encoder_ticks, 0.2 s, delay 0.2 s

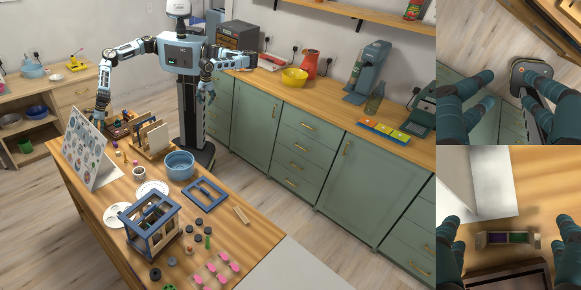R joints 85 40 -110 65 -110 58 -13, 636 -356 83, 33 -27 -91, -63 -78 1, 112, tips 18 -66 131, 19 65 131, -19 66 131, -19 -66 131. L joints 114 71 -103 118 -79 94 -38, 413 285 279, 0 0 -100, 9 -100 0, 33, tips 19 25 131, 19 -25 131, -19 -26 131, -19 26 131. Torso joints 723. Base. Camera 1753 711 1100, -75 -19 -63, -27 96 4
3013,2499,791,2792,792,2713,1896,112,18,-66,131,19,65,131,-19,66,131,-19,-66,131,3341,2851,871,3386,1147,3118,1613,33,19,25,131,19,-25,131,-19,-26,131,-19,26,131,723,0,0,2048

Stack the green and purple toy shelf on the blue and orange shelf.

2971,2472,788,2746,781,2674,1902,112,18,-66,131,19,66,131,-19,66,131,-19,-66,131,3341,2851,871,3387,1147,3118,1613,34,19,25,131,19,-25,131,-19,-25,131,-19,25,131,723,0,0,2048
